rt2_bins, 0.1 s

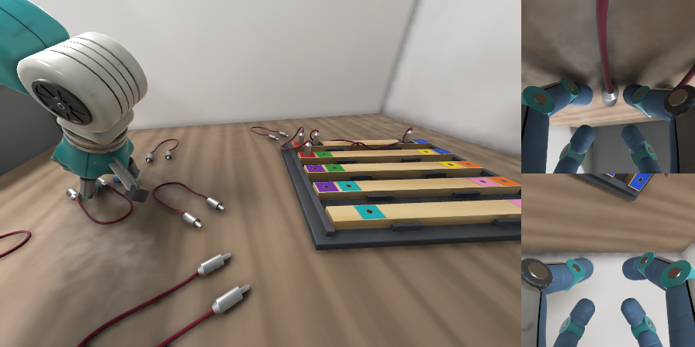R 460 -457 208, 51 -23 -83, 81 -20 55, 35, tips 0 -24 123, 24 0 123, 0 24 123, -24 0 123. L 461 263 26, 42 56 -71, -87 2 -50, 35, tips 0 24 123, 24 0 123, 0 -24 123, -24 0 123. Base. Head -3 32. Camera 167 -5 199, 85 -4 -52, -5 -100 0

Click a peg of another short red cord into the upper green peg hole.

0 128 128 128 128 128 128 186 128 128 128 128 128 128 128 128 128 128 128 128 128 129 127 129 128 128 184 128 128 128 128 128 128 128 128 128 128 128 128 128 128 128 128 128
